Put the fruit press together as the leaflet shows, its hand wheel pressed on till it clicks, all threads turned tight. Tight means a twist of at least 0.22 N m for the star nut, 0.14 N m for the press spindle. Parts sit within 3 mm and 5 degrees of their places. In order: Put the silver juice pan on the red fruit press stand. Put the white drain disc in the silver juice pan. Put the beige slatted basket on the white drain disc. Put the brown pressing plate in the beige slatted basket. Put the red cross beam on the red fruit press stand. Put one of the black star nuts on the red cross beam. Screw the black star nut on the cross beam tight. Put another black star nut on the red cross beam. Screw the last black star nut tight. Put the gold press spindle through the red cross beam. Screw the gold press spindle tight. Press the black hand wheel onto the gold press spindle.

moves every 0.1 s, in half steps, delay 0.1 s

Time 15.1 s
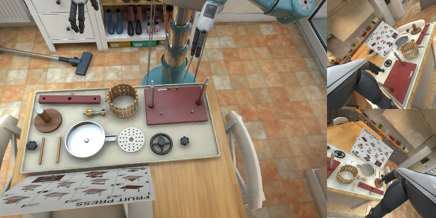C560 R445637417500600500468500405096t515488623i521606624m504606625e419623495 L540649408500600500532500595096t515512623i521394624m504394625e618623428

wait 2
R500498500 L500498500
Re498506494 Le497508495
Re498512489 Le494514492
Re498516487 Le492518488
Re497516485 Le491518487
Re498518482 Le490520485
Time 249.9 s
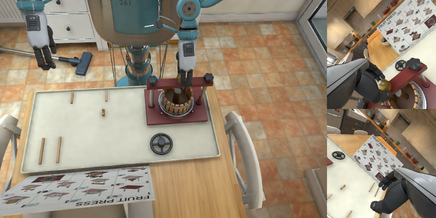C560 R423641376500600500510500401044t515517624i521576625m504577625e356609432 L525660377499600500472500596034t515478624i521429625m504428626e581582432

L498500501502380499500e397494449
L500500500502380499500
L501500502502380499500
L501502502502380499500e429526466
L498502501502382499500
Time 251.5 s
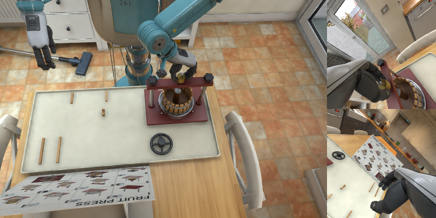C560 R423641376500600500510500401044t515517624i521576625m504577625e356609432 L525660377500600500406500467026t515475624i521434625m504435626e550588415

L500500500500502500500t500496499i500502499m500502499
L500500500500504500500t501486497i500506498m500503498
L497500499500508500500t502477494i500511496m500505497
L499500498500518500500t502476493i500513496m500507497
L500500500500556500500i499514496m500509497
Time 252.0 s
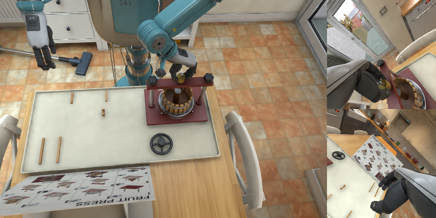C560 R423641376500600500510500401044t515517624i521576625m504577625e356609432 L525660377500600500404500471022t516473624i521436625m504437625e551588415

L502500499500594500500t501478493i499514495m501509496e536466524
L502500499500614500500i499514495
L500500500500618500500
L500500500500618500500e582484538
L500500500500618500500
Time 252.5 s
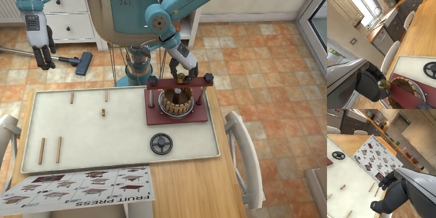C560 R423641376500600500510500401044t515517624i521576625m504577625e356609432 L525660377500600500412500547021t516473624i521437625m504437625e561582420

L500500500500618500500e600506551
L501500502500616500500
L501502502501614502500e593526555
L501502502501610502500
L503500501499596503500
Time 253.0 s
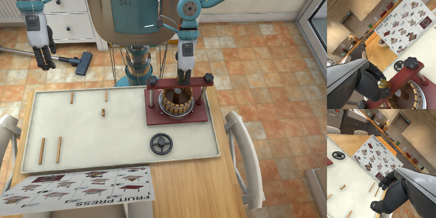C560 R423641376500600500510500401044t515517624i521576625m504577625e356609432 L525661377501600501498499600020t516472624i522437625m504437625e585584433

L503502501499580503500
L502500499500572500500e531536513
L502500499500572500500e533566502
L502500499501574502500e528586491
L502500499501576502500e514588481
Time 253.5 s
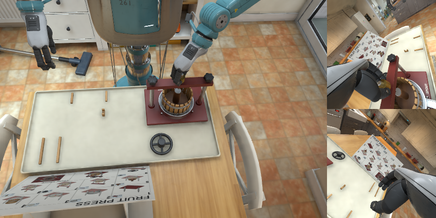C560 R423641376500600500510500401044t515517624i521576625m504577625e356609432 L525661378501600500567500574021t516472624i522437625m504437625e596595439

Re500500500 L502500499500584500500e497590471
L502502499500598500500
L502502499500608500500
L502502499500616500500
L502502499500620500500
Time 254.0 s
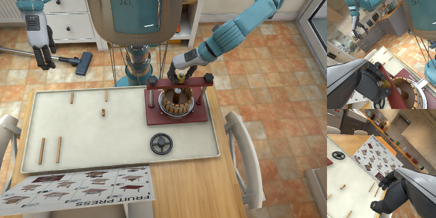C560 R423641376500600500510500401044t515517624i521576625m504577625e356609432 L525661378500600500600500502020t517472624i522436625m504437625e594614430

L502502499502620499500e404502430
L502500499501620497500
L502500499501620497500e397488449
L501502497501620497500e402472463
L499500498499618496500e407444474
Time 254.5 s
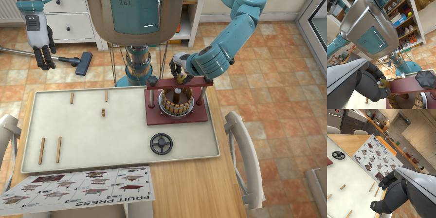C560 R423641376500600500510500401044t515517624i521576625m504577625e356609432 L525661378499600500550500413020t517472624i522436625m504437625e571615414

L502500499499600496500t499478493m500509497e429448485
L502500499501558497500
hold
hold
L500500500499500498500
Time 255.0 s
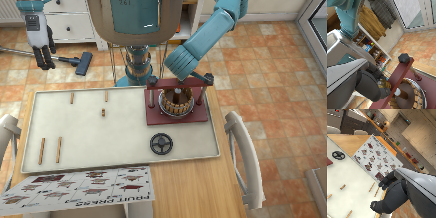C560 R423641376500600500510500401044t515517624i521576625m504577625e356609432 L525661378499600500484500401020t516472624i522436625m504437626e557607410

hold
Lt500481494i499512496m501508497
Lt500492498i499505499m500503499
L500500500500496500500t500501500i500499500m500499500
L500500500500492500500t500501500i500499500
L500500500500486500500t500501500i500498500m500498500
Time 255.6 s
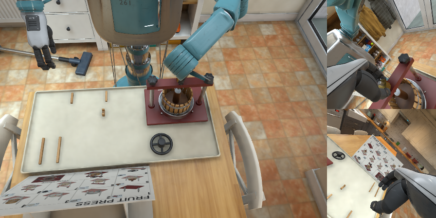C560 R423641376500600500510500401044t515517624i521576625m504577625e356609432 L525661378500600500485500401022t516473624i521436625m504436626e557607410

L500500500500452500500t500502500i500498500m500498500e524500507
L500502500500412500500t500504500i500496500m500495500
L500500500500388500500t500505500i500495500m500494500e575500524
L500500500500382500500t500502500i500496500
L500498500498380501500e600486551
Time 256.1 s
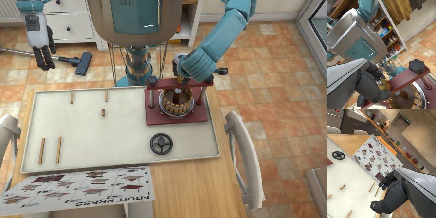C560 R423641376500600500510500401044t515517624i521576625m504577625e356609432 L525661378500600500539499408032t515477624i521431625m504431626e566607413

L500498500499380503500
Re500500500 L500498500499380503500e593478569
L501502502499380503500
L498498501499386503500e562460569
L498498501499396503500
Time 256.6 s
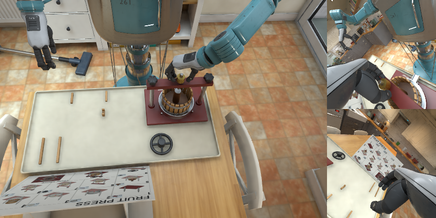C560 R423641376500600500510500401044t515517624i521576625m504577625e356609433 L525661377501600500600499491034t516478624i521429625m504428626e590603428

L498498501499408503500e512432545
L498498501499426503500
L498498501498440501500
L499500498500444500500
L500500500500446500500e441414509
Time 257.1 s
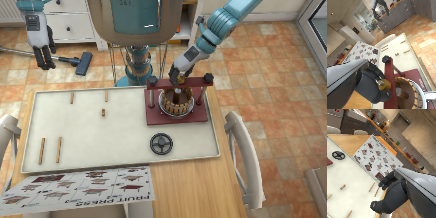C560 R423641376500600500510500401044t515517624i521576625m504577625e356609432 L525661377500600500578500562034t516478624i521429625m504428626e592586439

L500500500500448500500e450438505
L498500501500450500500e478476500
L500500500500450500500e503508493
L501498497500452500500e514524488
L501498497500446500500e514534481
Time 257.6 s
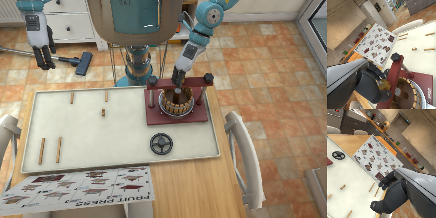C560 R423641376500600500510500401044t515517624i521576625m504577625e356609432 L525661378500600500542500591034t516478624i521429625m504428626e583575439

L499500498500420500500e503548462
L502500499498394501500e468534447
L501500497498382501500
L499500498500382500500
L498500501502382499500e397490449
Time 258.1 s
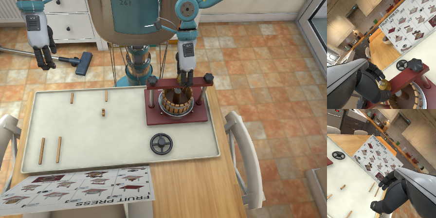C560 R423641376500600500510500401044t515517624i521576625m504577625e356609432 L525661377499600500467500594034t516478624i521429625m504428626e579583429

L501500502502380499500
L501502502502380499500
L498502501500380500500e425524464
L498502501500382500500
L498500501502392499500e444522478
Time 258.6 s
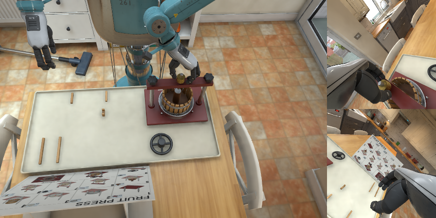C560 R423641376500600500510500401044t515517624i521576625m504577625e356609432 L525661377499600500401499516034t516478624i521429625m504428626e556585418

L500500500502434499500
hold
L501500502500498500500
hold
Lt500499500m500502499
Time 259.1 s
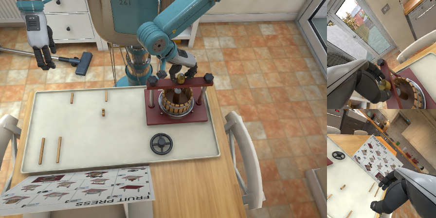C560 R423641376500600500510500401044t515517624i521576625m504577625e356609432 L525661377500600500406500466034t516478624i521429625m504428626e549588415

Lt500494500i500505500m500506499
hold
L502500499500502500500i500505500m500505500
Lt500501500i500505500m500504500
L500500500500504500500i500505500m500504500
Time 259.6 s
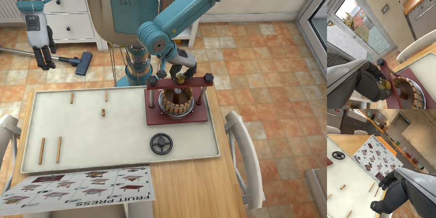C560 R423641376500600500510500401044t515517624i521576625m504577625e356609432 L525661377500600500406500466026t516474625i521433625m504434625e549588415

Li500505500m500502500
L500500500t500493499i500503499
L500500500500502500500t501483496i499508497m500503498
L500500500500506500500t502475492i499513495m501506497
L500500500500512500500t501479494i499511496
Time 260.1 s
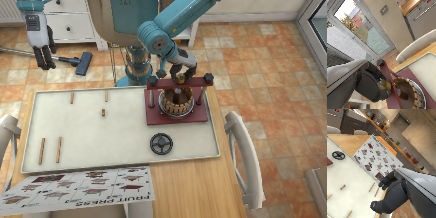C560 R423641376500600500510500401044t515517624i521576625m504577625e356609432 L525661377500600500405500469022t516474624i521437625m504437625e550587415

L500500500500540500500i499512496
L500500500500580500500m500506498
L500500500500608500500e558484521
L500500500500616500500t501478493i499514496m500507498
L500500500500618500500t501476492i499514495
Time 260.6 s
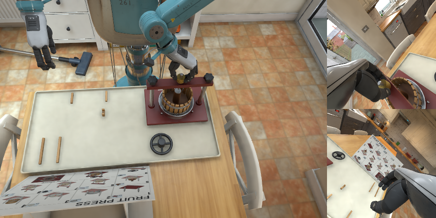C560 R423641376500600500510500401044t515517624i521576625m504577625e356609432 L525661377500600500402500519021t516473624i521437625m504437625e556584418

L501500502500620500500
L501500502500620500500e600504548
L503500501500618500500
L503500501501616502500e598522559
L503502501501612502500
